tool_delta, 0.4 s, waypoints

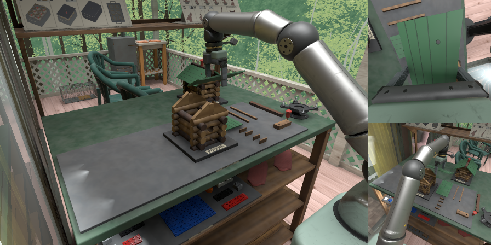R 130 274 936, 10 99 -8, 41 -12 -91, 109. Camera 504, 0 44 90, 100 0 0

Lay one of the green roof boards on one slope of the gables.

R440526466498505450497
